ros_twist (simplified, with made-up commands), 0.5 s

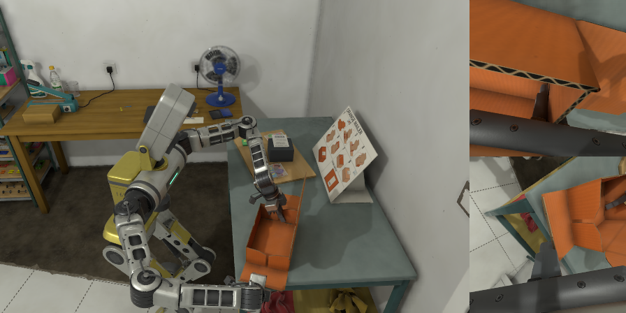R 511 -248 58, 0 67 -75, 0 75 67, 0. L 526 130 24, 43 0 -90, 0 100 0, 3. Base. Camera 633 -968 1131, -22 78 -59, 96 28 0

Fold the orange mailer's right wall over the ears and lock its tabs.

right_twist: {linear: {x: -0.001, y: 0.034, z: -0.083}, angular: {x: 0.03, y: 0.01, z: 0.00}}
right_gripper: {position: 0.000}
left_twist: {linear: {x: 0.000, y: 0.000, z: 0.000}, angular: {x: 0.00, y: 0.00, z: 0.00}}
left_gripper: {position: 0.000}
cmd_vel: {linear: {x: 0.000, y: 0.000}, angular: {z: 0.000}}
